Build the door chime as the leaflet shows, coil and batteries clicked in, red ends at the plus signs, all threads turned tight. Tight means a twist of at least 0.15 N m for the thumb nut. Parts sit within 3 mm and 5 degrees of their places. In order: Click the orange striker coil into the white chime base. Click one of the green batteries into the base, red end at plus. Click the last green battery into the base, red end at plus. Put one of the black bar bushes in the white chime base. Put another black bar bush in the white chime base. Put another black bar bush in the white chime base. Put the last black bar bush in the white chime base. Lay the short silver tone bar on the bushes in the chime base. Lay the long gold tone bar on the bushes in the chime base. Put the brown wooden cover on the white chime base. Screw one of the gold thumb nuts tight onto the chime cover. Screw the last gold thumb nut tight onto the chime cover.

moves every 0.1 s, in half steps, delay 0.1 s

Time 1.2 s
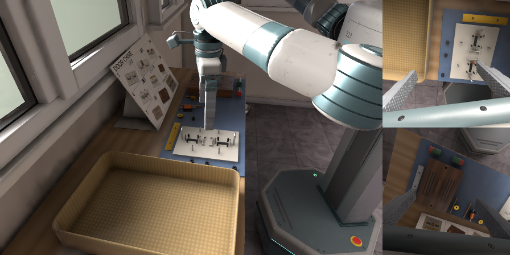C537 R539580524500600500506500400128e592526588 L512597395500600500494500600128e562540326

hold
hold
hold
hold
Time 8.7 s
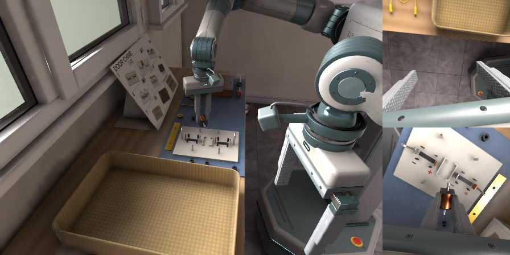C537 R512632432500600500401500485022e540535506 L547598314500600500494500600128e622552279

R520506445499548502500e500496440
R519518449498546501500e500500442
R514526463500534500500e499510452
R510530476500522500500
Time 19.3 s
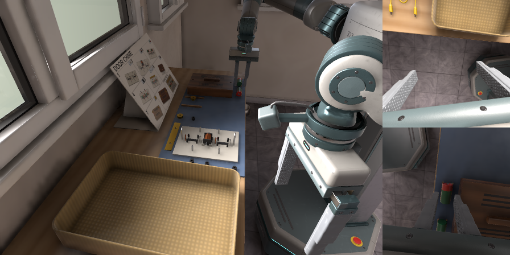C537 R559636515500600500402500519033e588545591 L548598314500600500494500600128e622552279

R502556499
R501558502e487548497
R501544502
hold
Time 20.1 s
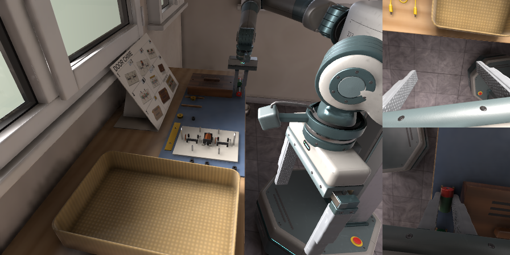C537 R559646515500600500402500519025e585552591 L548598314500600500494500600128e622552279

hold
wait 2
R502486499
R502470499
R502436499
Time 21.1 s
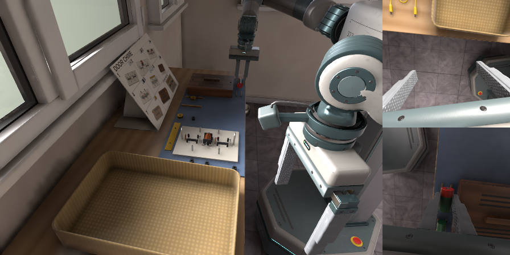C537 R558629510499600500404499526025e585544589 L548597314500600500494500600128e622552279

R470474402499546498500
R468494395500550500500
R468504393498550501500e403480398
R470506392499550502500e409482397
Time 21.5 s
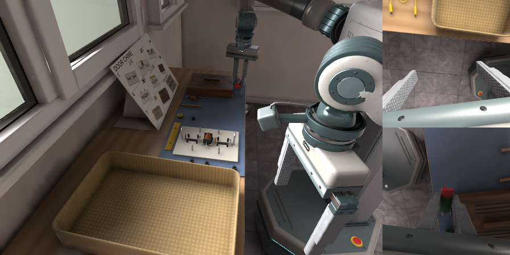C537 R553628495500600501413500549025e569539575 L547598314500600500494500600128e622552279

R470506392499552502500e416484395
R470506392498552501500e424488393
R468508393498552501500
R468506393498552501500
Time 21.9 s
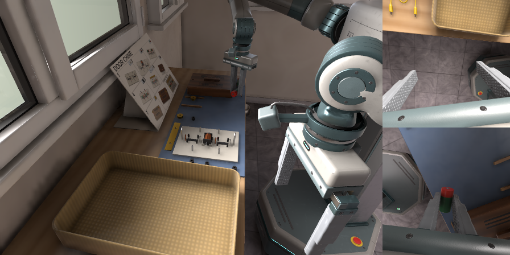C537 R548629477500600501430500572025e557536558 L548598314500600500494500600128e622552279

R468506393499550502500
R468506393499550502500
R468506393498550501500e453504393
R468506393498552501500e459504391
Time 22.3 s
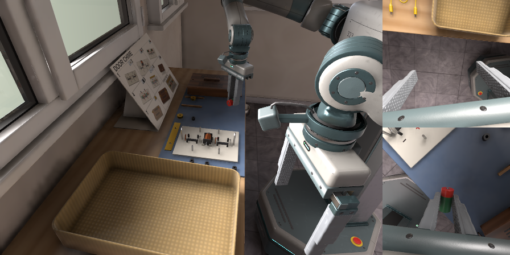C537 R542630460500600500453500588025e547536540 L547598314500600500494500600128e622552279

R468506393498552501500e465502389
R468506393501552502500
R468506393501550502500
R468506393499550502500
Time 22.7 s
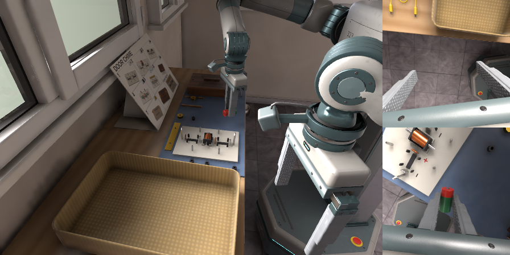C537 R536632440500600501484499599025e542536522 L547598314500600500494500600128e622552279

R468506395499550502500
R469506397498550501500
R470508402498548501500
R477516425498536501500
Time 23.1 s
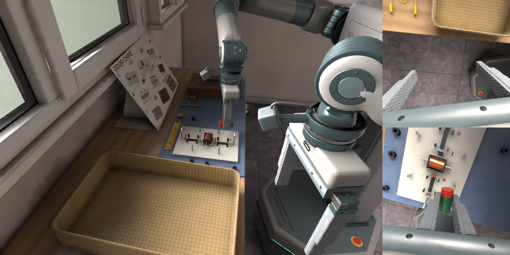C537 R531633425501600501509499600025e540539505 L547598314500600500494500600128e622552279

R487522454499522502500
R494518479
R498510494
R500502500500502500500
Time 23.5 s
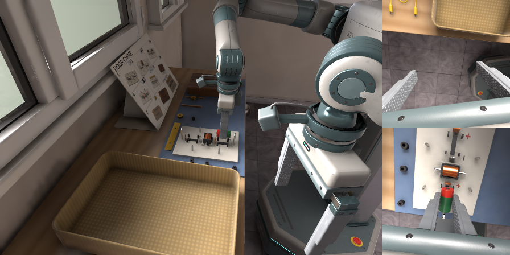C537 R529636419500600500518500598025e539541499 L547598314500600500494500600128e622552279

hold
hold
hold
hold
hold
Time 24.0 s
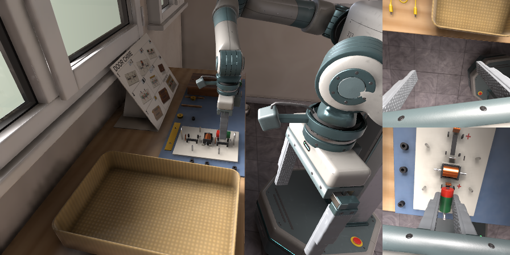C537 R529636419500600501519499598025e539541499 L547598314500600500494500600128e622552279

R503496503
hold
hold
R503498503
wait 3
R501502502
R501506504
R501510504
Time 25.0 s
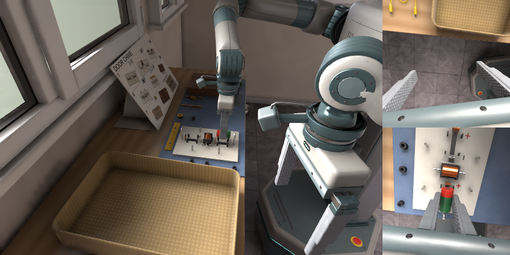C537 R529637419500600501519499598025e539542499 L548598314500600500494500600128e622552279

R501514504
R502518501
R502522501
R502524501
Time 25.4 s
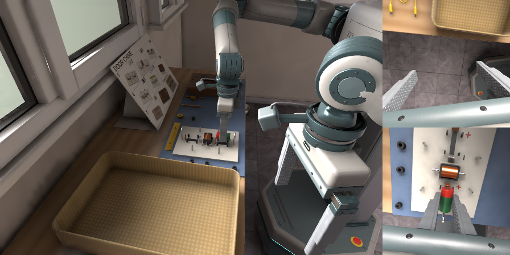C537 R529640419500600501519499598025e539544499 L547598314500600500494500600128e622552279

R502526501
R502528501
R502532501
R502532501
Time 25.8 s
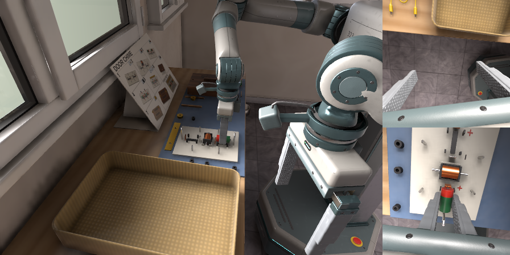C537 R529644419500600500519500598025e538546498 L548598314500600500494500600128e622552279

hold
hold
hold
R503504503e501496496
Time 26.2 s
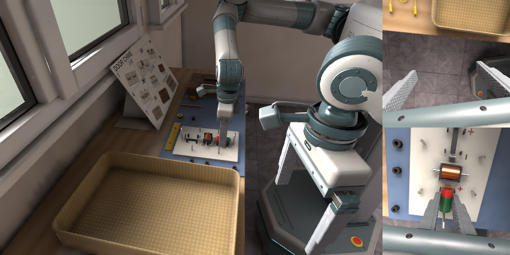C537 R529644419500600500519500598025e538546498 L548598314500600500494500600128e622552279

R503492503
R503490503
hold
hold
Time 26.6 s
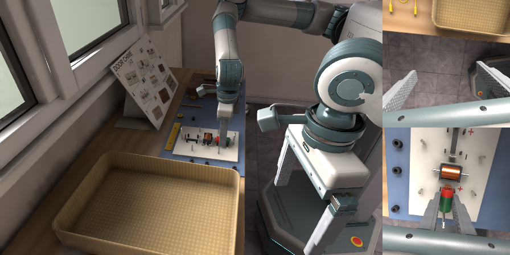C537 R529643419501600500519499598025e538545498 L547598314500600500494500600128e622552279

R502490501
hold
hold
hold
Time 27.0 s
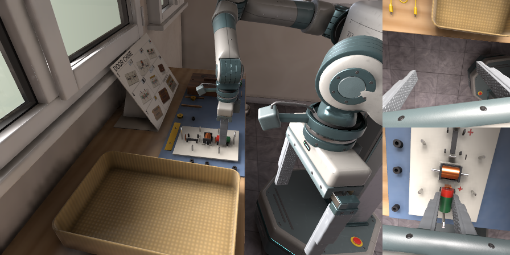C537 R529643419500600501519499598025e539544498 L547598314500600500494500600128e622552279

R501504502
R501512502498500501512
hold
R501508502
R502502501500500500500
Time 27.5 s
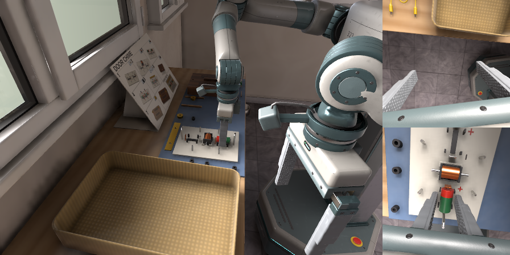C537 R529645419500600500519500598037e538546498 L548598314500600500494500600128e622552279

R502500501
hold
hold
R501486502
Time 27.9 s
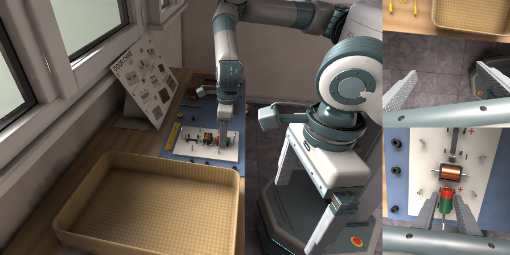C537 R529645419500600500519500598037e538546498 L548598314500600500494500600128e622552279

R502468501
R502434501
R505408509
R515402537
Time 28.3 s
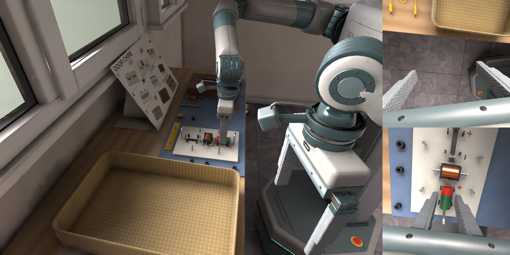C537 R529637419500600500519500598037e539541499 L547598314500600500494500600128e622552279

R526414572
R538450606
R546480626500502500500
R551502637
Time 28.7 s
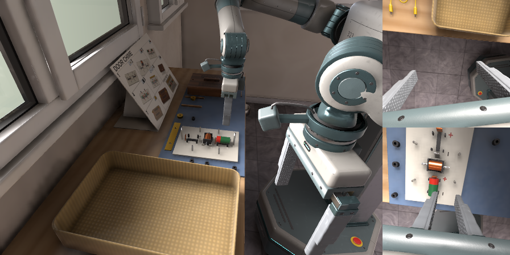C537 R534627433499600500519500598037e542533514 L548598314500600500494500600128e622552279

R552512641e528492627
R554514641
R555514643501502498500
R555514643
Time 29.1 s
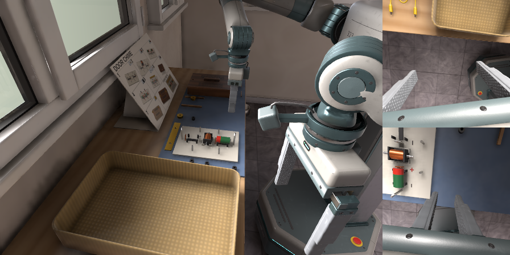C537 R542629455499600500520500598037e547532536 L548598314500600500494500600128e622552279

R555514643e557512636
R552514641e566510631
R554514641500502500500
R554514641
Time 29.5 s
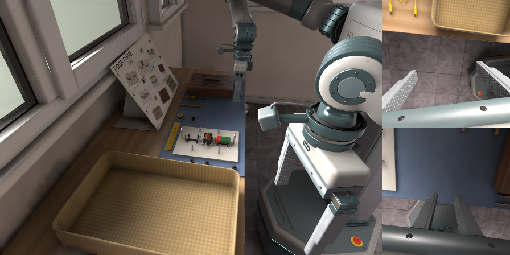C537 R550631478500600500521501598037e557534558 L548598314500600500494500600128e622552279

R554514641
R552514641502502499500e610530631
R552514641e620534624
R554514641
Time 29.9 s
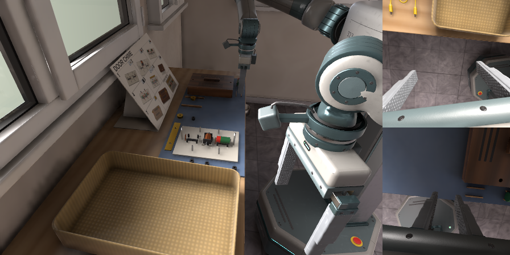C537 R560634504499600499522501598037e575539580 L547598314500600500494500600128e622552279

R554514641e652568619
R554516641502502499500
R552514639
R549514632
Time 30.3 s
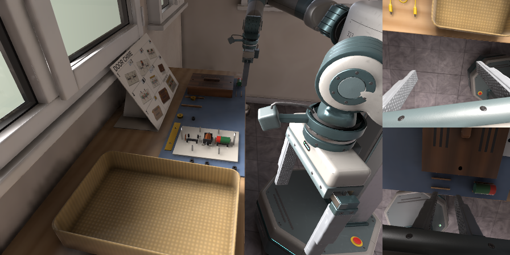C537 R568636526499600499523501597037e602550599 L548597314500600500494500600128e622552279

R546512618
R537510594
R526506570502502499500
R516502543
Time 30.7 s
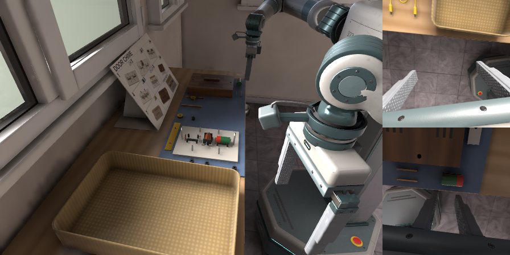C537 R573638540500600500523501597037e625561607 L548597314500600500494500600128e622552279

hold
hold
hold
hold
hold
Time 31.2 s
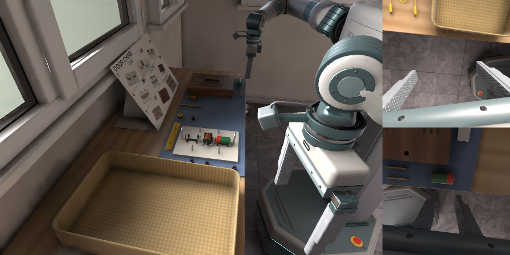C537 R574638543500600500524500597037e628562608 L547598314500600500494500600128e622552279

hold
R499500498
hold
hold
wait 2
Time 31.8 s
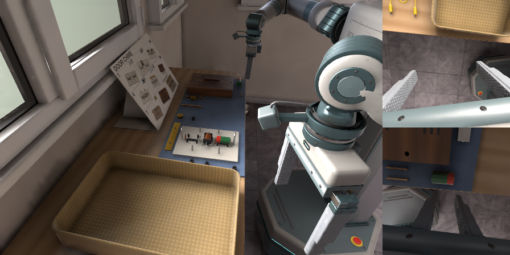C537 R574638543500600500524500597037e628562608 L547598314500600500494500600128e622552279

R500498500500510500500
R498496499500520500500
R494494500500532500500
R491494498500540500500
R491492498500546500500
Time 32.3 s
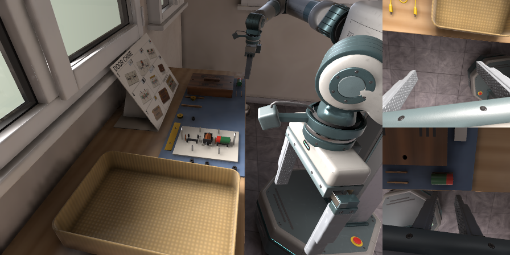C537 R573638543500600500535500594037e627561607 L547597314500600500494500600128e622552279

R491492498500548500495
R492492500500548500500
R492494500500548500500
R492494500500548500500
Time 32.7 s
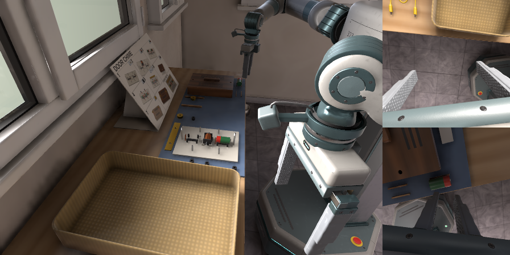C537 R571637542500600500558500581032e625561607 L547598314500600500494500600128e622552279

R489494499500548500500
R489492499501548502500
R491492498501548502500
R491492498500548500500
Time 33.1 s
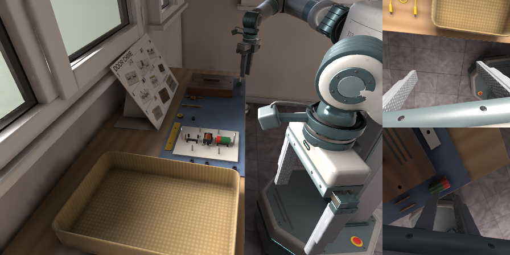C537 R569636542500600500580500560032e624560607 L547598314500600500494500600128e622552279

R491494498500548500500
R491494498500548500500
R492494500500548500500e490488494
R492494500500548500500
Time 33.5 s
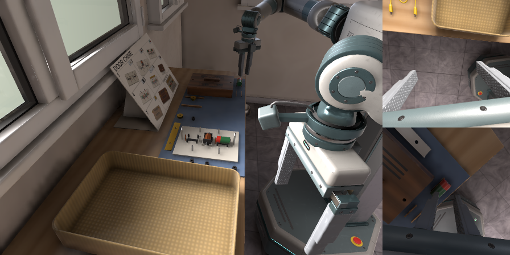C537 R568635542500600500593500536032e622559606 L547597314500600500494500600128e622552279

R490492501500548500500
R489494499500548500500
R489494499500548500500
R491498498501548502500
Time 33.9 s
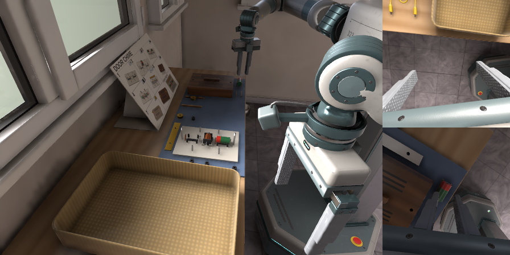C537 R566634542500600500600500510032e620558606 L547598314500600500494500600128e622552279

R492500500501546502500
R494506500500540500500
R494512500500532500500
R498512501500520500500
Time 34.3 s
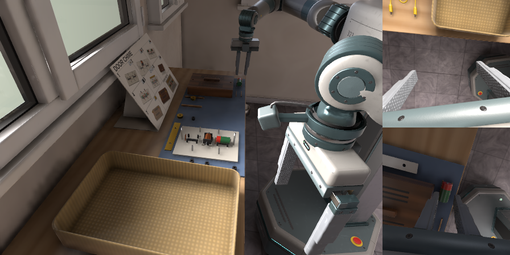C537 R564635542500600500599500488032e619558606 L548598314500600500494500600128e622552279

hold
hold
hold
hold
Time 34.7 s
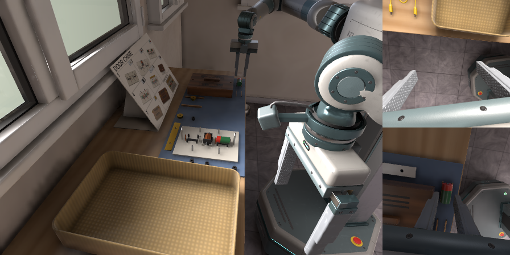C537 R564636542500600500598500482032e619558606 L548597314500600500494500600128e622552279

R502518499
R502538501
R502554501
R501558502
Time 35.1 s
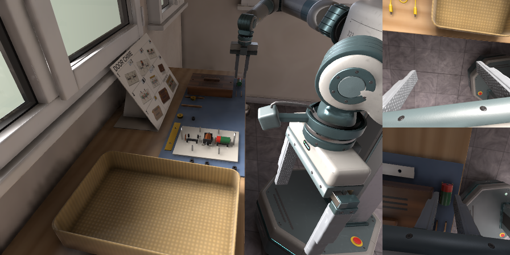C537 R564642542500600500598500482032e618559606 L547598314500600500494500600128e622552279

R502542499
R502524499
hold
R502500499500500500468
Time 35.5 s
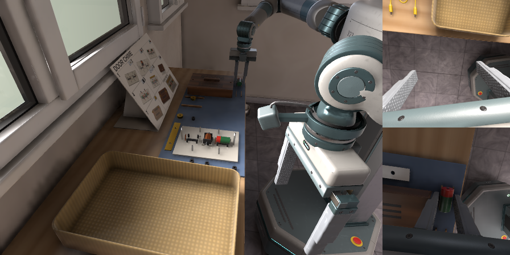C537 R564646542500600500598500482030e617559605 L547597314500600500494500600128e622552279

hold
hold
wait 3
R502486499
R500470500
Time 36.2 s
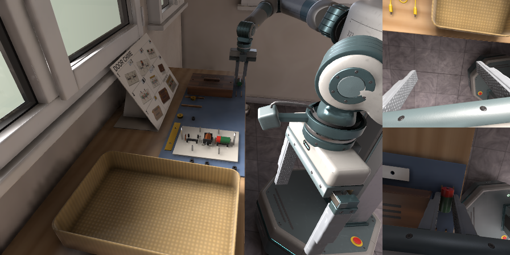C537 R564646542500600500598500482025e617559605 L547598314500600500494500600128e622552279

R500440500
R499416496500498500500
R489402474500490500500
R475408449500480500500
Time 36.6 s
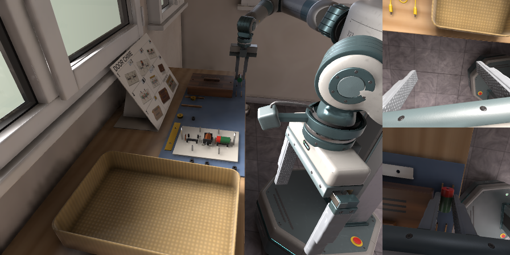C537 R564635541500600500599500483025e618558605 L548597314500600500494500600128e622552279

R458436416500468500500e394446461
R445468395500460500500e365438442
R439492380500454500500
R438502374498452501500
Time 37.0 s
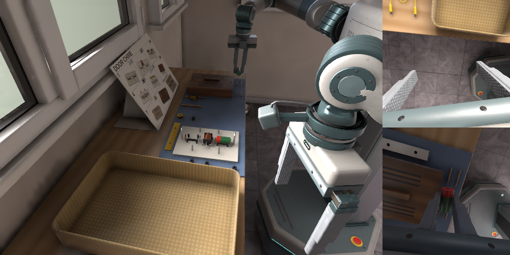C537 R557627528500600501600500500025e599548598 L547598314500600500494500600128e622552279

R435506373498452501500
R435506373498452501500
R435506373498452501500e372476393
R436506375498452501500e384478391
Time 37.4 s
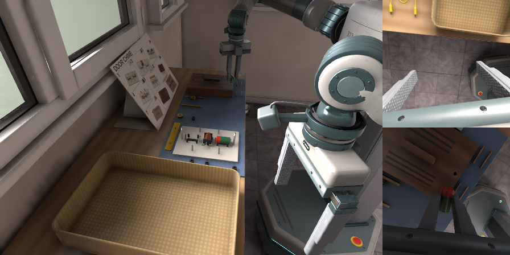C537 R545629505501600501595499530025e576543582 L547598314500600500494500600128e622552279

R436506375499452502500
R436506375499452502500
R435506373499452502500
R435506373498452501500
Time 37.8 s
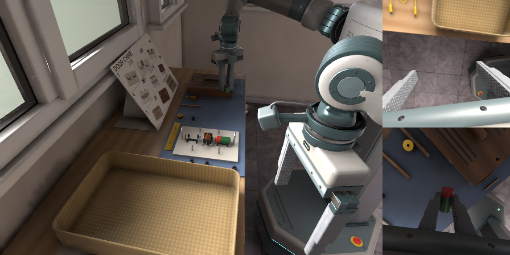C537 R535630488500600501586499552025e559541563 L547598314500600500494500600128e622552279

R436506375498452501500
R436506375498452501500e434506375
R436506377499452502500
R436504375499452502500
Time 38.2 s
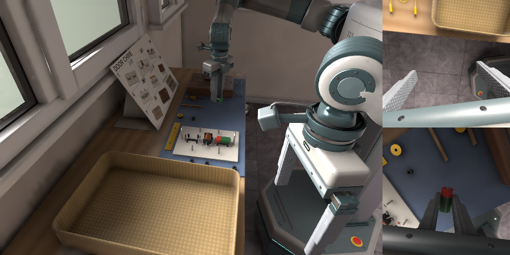C537 R523631464501600501566499575025e547542543 L547598314500600500494500600128e622552279

R436504377499454502500
R436506377498454501500
R434506377499452502500
R436506377499452502500
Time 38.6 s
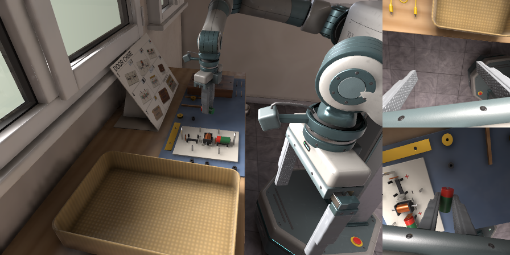C537 R514632446501600501547499588025e540546522 L547598314500600500494500600128e622552279

R438506384499456502500
R446508397499460502500
R460514426499472502500
R475520457499482502500
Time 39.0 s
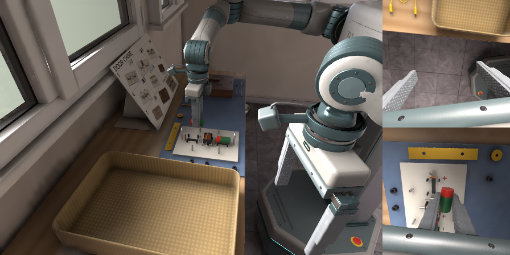C537 R503634426501600501522499598025e538550503 L547598314500600500494500600128e622552279

R489518484
hold
hold
hold
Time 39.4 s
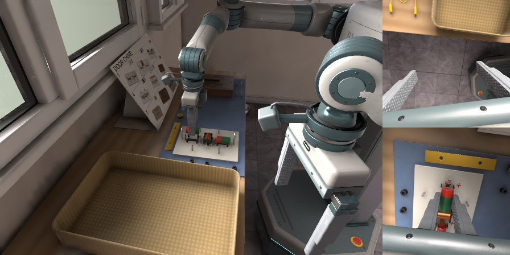C537 R502636424500600500519500598025e538552500 L547598314500600500494500600128e622552279

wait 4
R501496504
hold
hold
R501502502
R499506502
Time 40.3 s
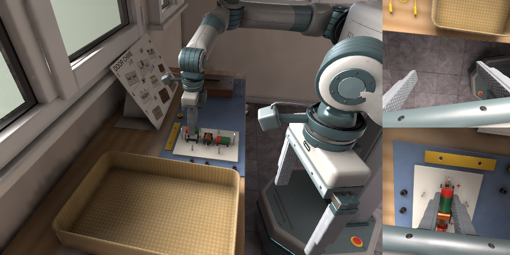C537 R502637424500600500519500598025e538552500 L548598314500600500494500600128e622552279

R499512502
R501514502
R502518501
R504522501
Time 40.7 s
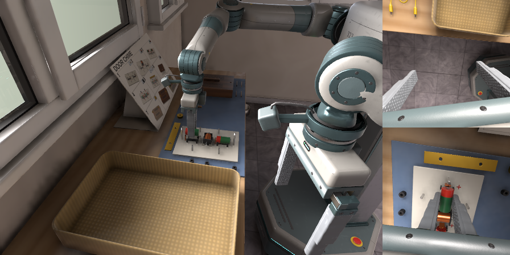C537 R501639424500600500519500598025e537554500 L547598314500600500494500600128e622552279

R503524503
R503526503
R503528503
R501532504
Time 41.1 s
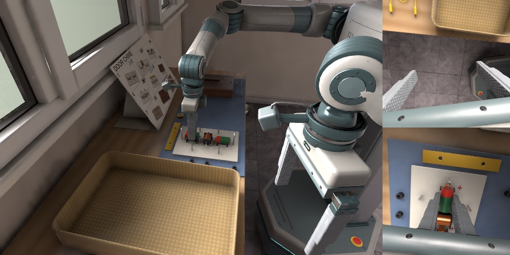C537 R502643424499600500519500598025e537556500 L548597314500600500494500600128e622552279

R501532502
hold
hold
hold
